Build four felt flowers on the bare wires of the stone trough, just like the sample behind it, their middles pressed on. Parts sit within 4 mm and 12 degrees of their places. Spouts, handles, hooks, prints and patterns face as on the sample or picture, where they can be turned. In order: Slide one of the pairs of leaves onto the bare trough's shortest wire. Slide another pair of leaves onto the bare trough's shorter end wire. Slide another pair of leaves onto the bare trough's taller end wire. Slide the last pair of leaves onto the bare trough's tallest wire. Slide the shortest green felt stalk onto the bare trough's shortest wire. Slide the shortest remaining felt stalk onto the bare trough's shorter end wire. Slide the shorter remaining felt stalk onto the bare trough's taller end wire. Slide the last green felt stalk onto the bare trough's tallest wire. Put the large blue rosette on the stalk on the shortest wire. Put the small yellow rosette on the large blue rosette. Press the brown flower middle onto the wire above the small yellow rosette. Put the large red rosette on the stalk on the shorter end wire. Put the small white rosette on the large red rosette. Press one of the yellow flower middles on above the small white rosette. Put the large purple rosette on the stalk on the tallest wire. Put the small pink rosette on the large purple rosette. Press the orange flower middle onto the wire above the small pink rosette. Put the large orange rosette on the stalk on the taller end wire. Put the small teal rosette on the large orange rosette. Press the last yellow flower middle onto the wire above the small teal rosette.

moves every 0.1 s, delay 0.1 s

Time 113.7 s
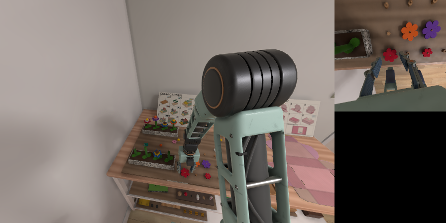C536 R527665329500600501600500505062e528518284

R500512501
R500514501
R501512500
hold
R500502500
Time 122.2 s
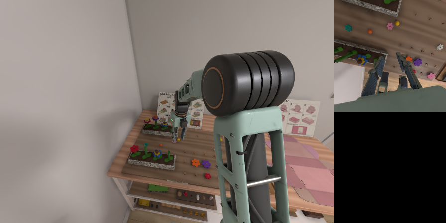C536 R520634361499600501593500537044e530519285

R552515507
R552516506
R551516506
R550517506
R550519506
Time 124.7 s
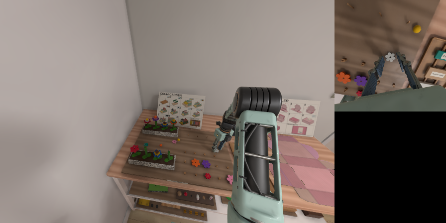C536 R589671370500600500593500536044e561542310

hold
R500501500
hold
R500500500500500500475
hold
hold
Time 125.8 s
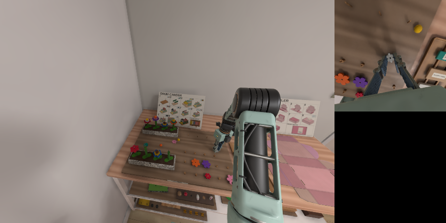C536 R589672370500600500593500536022e561543311

R498494500
R495487500
R483478498
R470473496
R460471495
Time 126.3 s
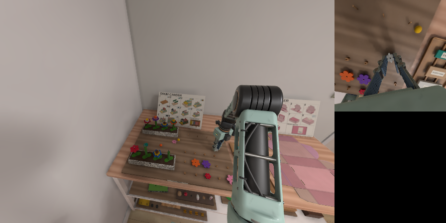C536 R586667370500600501593500536022e558539308

R455473495
R452475494
R451476494
R449477494
R450478494
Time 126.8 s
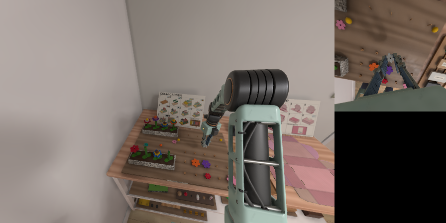C536 R561652366500600501593499536022e545527299

R450479494
R450480495
R448481495e478492486
R448483494
R448483494
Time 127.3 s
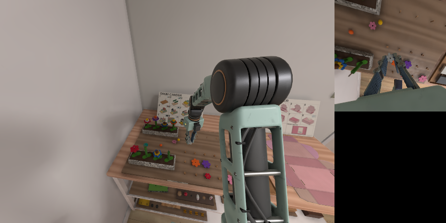C536 R533641363500600501593500536022e533521290

R449484494
R447484494
R446485494
R447487494
R446488495500499501500
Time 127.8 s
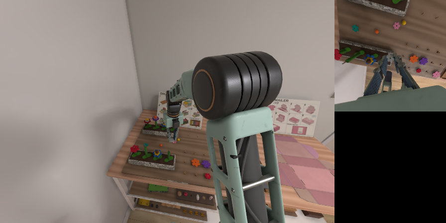C536 R504632359500600501593500536022e524519284

R446490494
R445491493
R446493494500500500500
R445496495
R446502494
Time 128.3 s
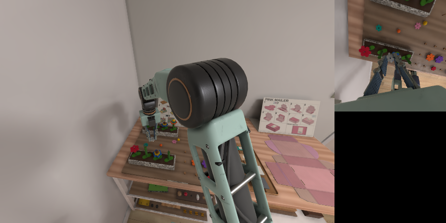C536 R474626355500600501593500536022e513522283

R449508494
R458517496
R469523497e479516506
R484523498e486511503
R494517499
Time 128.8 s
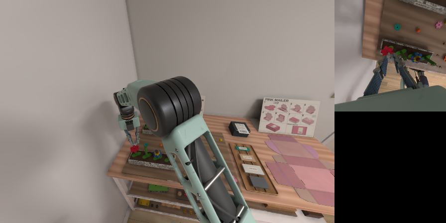C536 R450632352500600500593500536022e500530287

R500510500
R500506500
hold
hold
hold
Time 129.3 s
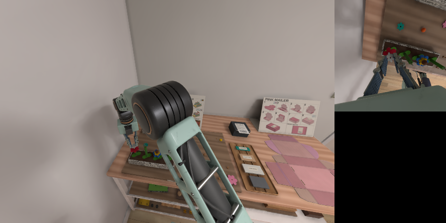C536 R448638352499600500593500536022e498532288

R500501501
R499503501
R499505501
R499505500
R500505500
R500505500
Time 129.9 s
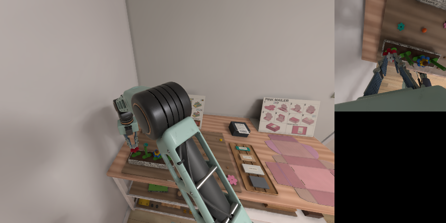C536 R448640352499600501593500536022e498533289

R500506500
R501506500
hold
R500502500
hold
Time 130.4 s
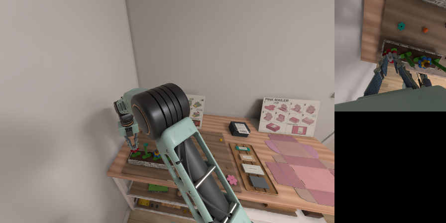C536 R448642352499600500593500536019e497534289

R500500500500500500525
hold
hold
hold
hold
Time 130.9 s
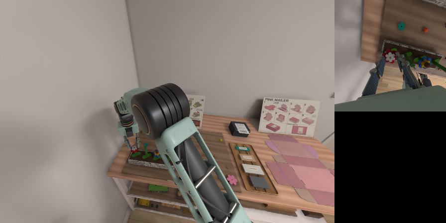C536 R448642352499600500593500536044e497534289

hold
R500500500500502500500
R500502500500506500500
R500503500500509500500
R500503499500511500500
R501502500500510500500
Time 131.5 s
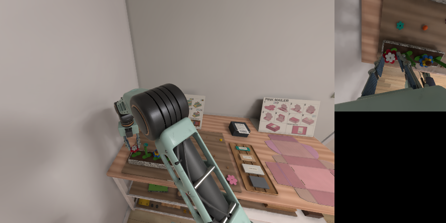C536 R448643352499600500596501529044e497534289

R501501500
hold
hold
R500500500500500500484
hold
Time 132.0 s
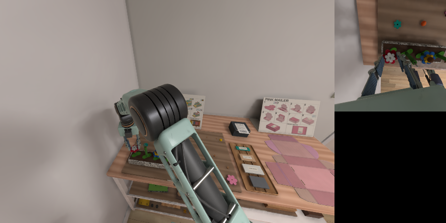C536 R448644352499600500598501520044e496534289

hold
hold
hold
R500500500500496500500
R500500500500491500500
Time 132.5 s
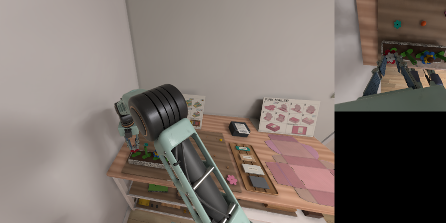C536 R448644352499600500598501521028e496534289

R500500500500489500497
R500500500500489500513
R500500500500492500500
hold
hold
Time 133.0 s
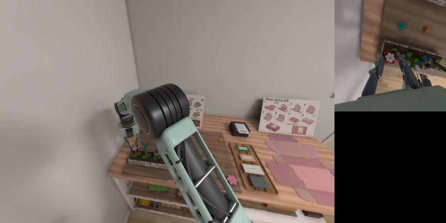C536 R448644352499600500593501537041e497534290

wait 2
R500493500
R500485500
R504476501
R512470503
R526471507500499500500
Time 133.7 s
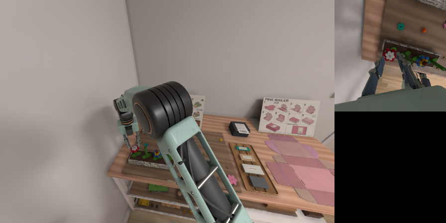C536 R449638352499600500593501537041e499532288

R540477510
R549485512
R552492512500499500500
R553498512
R554500513500499499490
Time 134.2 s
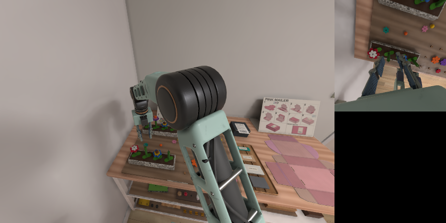C536 R470627358499600501592501538041e511524286

R553502514
R553505513
R553506513499499500500
R553506513
R553508513500499500500
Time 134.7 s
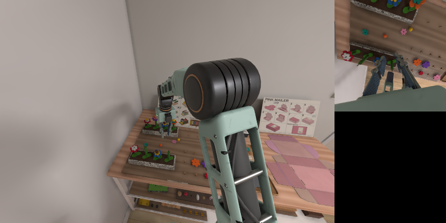C536 R500628365499600500592501540031e523522288

R553510513
R553510513500499499500
R552511513e513507512
R552511513
R552512513501499500500
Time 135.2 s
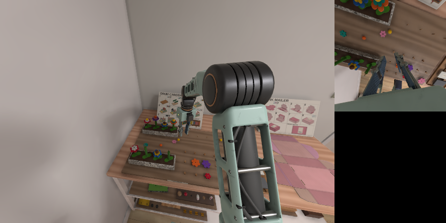C536 R529633373499600500591501542031e532524294

R553513513
R552514513
R552514513500499499500
R551515513
R551516513
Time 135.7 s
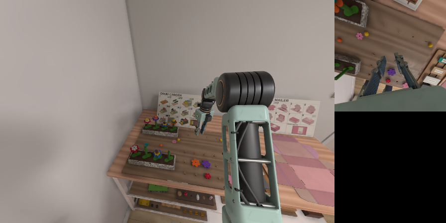C536 R557641380499600500590501543031e544531303

R552517513501499500500
R552517513
R550518512
R550521512501499499500
R548523512
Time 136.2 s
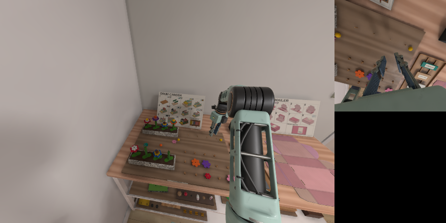C536 R585650388499600500590501544031e558544312

R541523511
R533522509
R520519505
R509516502
R502510501
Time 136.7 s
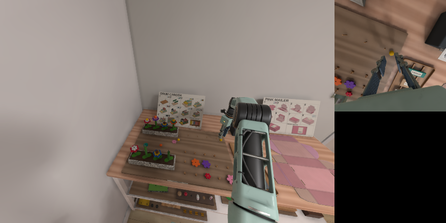C536 R605662393499600500589500545031e570560318

R500505501
hold
hold
hold
R500503501500499500500
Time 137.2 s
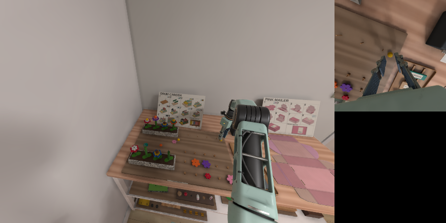C536 R606665393500600501589500545031e571562319

R500508501
R499513501
R499514501
R500512500
R500509500
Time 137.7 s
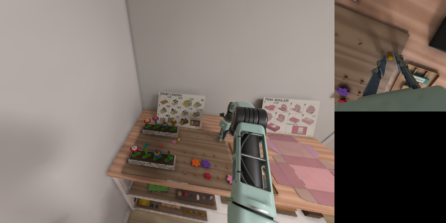C536 R606670393500600501589500546031e571565320

R500504500
hold
R500500500500500500480
hold
hold
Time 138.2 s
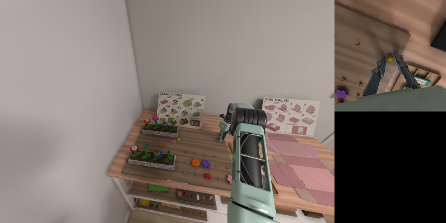C536 R606672393500600501589500546029e571566320

hold
hold
hold
hold
hold
R500493500
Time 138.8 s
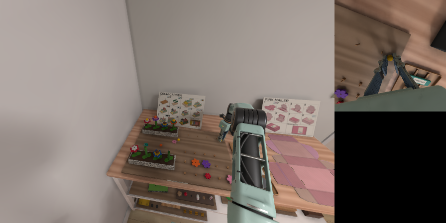C536 R606672393500600501589500546019e571566320

R499486500
R492478498
R482475495499501500500
R469473492499502500500
R459474490500503500500e471465491
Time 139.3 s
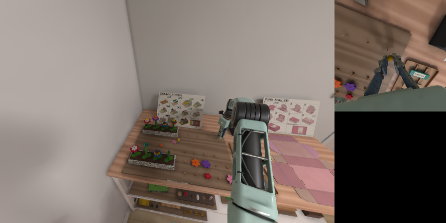C536 R600662392500600501589500545019e569559318

R453477488500503500500
R451480487499503500500
R451483487499503500500
R450484488499503501500
R449485488499503501500
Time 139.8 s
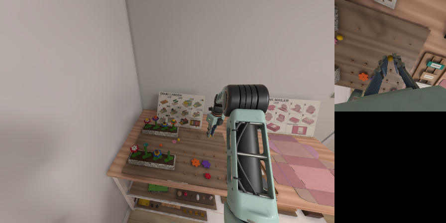C536 R574651385501600501592499540019e553541311

R449486487499503501500
R449486487499504500500
R449487487500504500500
R448488487500503500500
R448489487499503501500
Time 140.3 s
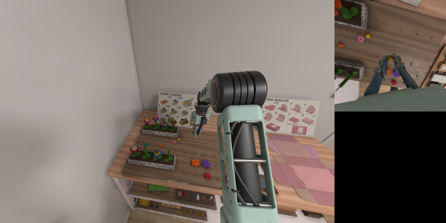C536 R546643378500600501594499533019e539530302

R450489488499503501500
R449490488500503500500
R449490487500503500500
R447491487500503501500
R449492488499504501500
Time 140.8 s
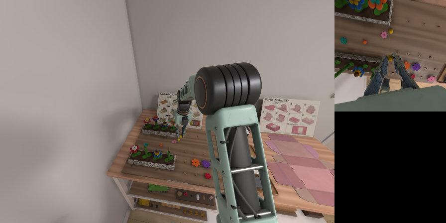C536 R518637370500600501596500528019e528525294

R450492488499504500500
R448492487500503500500
R448493487500503500500e478500490
R447494488500503501500
R449496488500503501500
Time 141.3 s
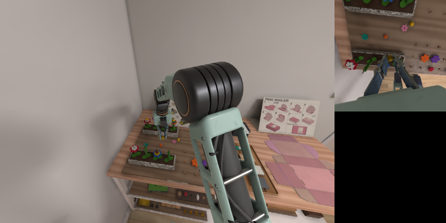C536 R490633363500600501598500521019e517523288

R448496487500503501500
R448497487500503500500
R448499487500503500500
R450502488500503500500
R456505490500503501500
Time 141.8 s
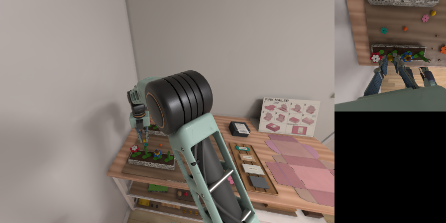C536 R461632355500600501599500516019e505527286

R464508492500502501500
R479510495500501501500
R490512497
R497509499
R500505500
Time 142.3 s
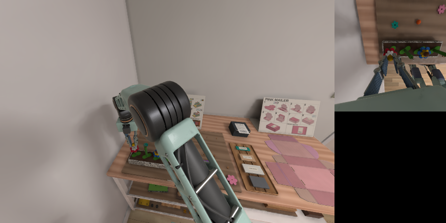C536 R448637352499600500599501513019e497532287

hold
hold
hold
R500501500
R500504500
R500506500
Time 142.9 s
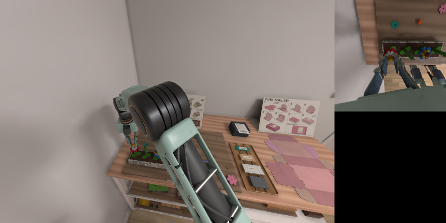C536 R448638352499600501599501513019e497532287

R500506500
R500505500
R500505500
R500504500
hold
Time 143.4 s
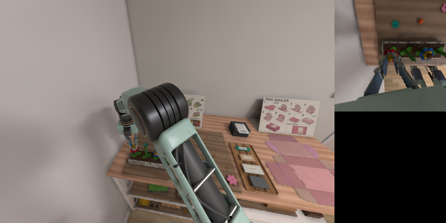C536 R448641352499600501599501513019e496533288

hold
hold
R500502500
R500504500
R500505500
R500505500
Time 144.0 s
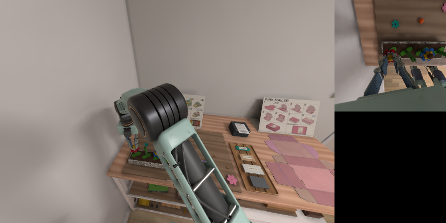C536 R448642352499600501599501513019e496534288

R500507500
R500508500500501499500
hold
hold
R500505500500500500500
R500503500
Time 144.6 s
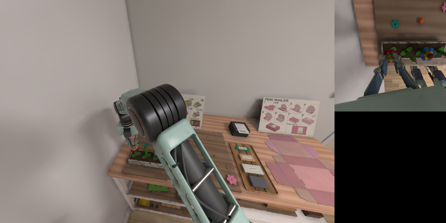C536 R448642352500600501599500512019e495534288

R500501500
R500499500
hold
hold
R500499500500500500511
hold
